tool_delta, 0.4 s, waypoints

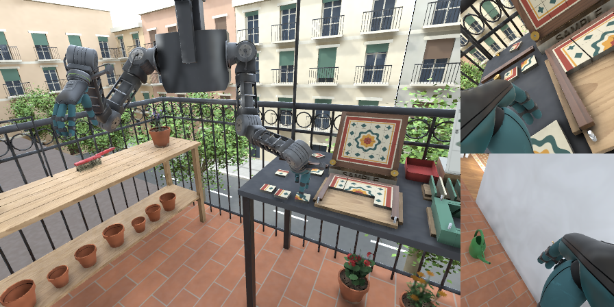R -461 158 693, 0 100 0, -8 0 -100, 96, tips 15 -12 123, 21 106 124, 4 106 125, -13 107 122. L 265 490 812, 0 100 0, -42 0 -91, 62, tips 15 -9 124, 23 -86 126, 6 -85 125, -10 -40 66. Base. Camera 533, -2 36 93, 100 6 0

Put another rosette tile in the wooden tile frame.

L500497530500501500491t500495500i500504500m500505500r500500500 B500500500
